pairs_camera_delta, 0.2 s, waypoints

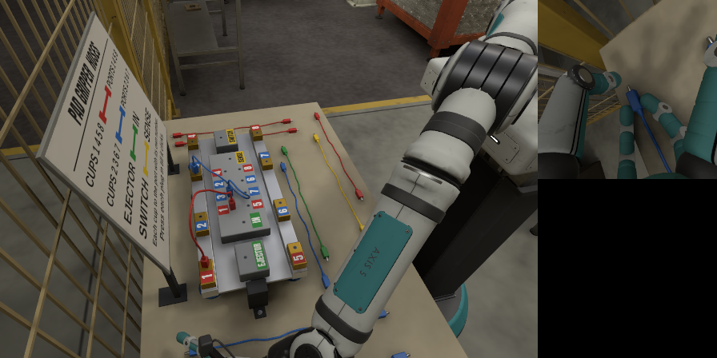R -112 381 521, -72 59 36, 65 40 65, 33, tips 0 -25 147, 113 -37 129, 15 19 146, -15 19 146, -113 -37 129. Base. Camera 668, 1 -69 -73

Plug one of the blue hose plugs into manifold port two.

position x=+1 y=+3 z=+4 rotation rx=+0.3 ry=-0.3 rz=-0.8 grip=-8 thumb thumb_x=+0 thumb_y=+8 thumb_z=-1 index index_x=+0 index_y=+0 index_z=+0 middle middle_x=-2 middle_y=-1 middle_z=+0 ring ring_x=+1 ring_y=+0 ring_z=+0 little little_x=+0 little_y=+0 little_z=+1 | base forward=+0 left=+0 turn_left=+0.0
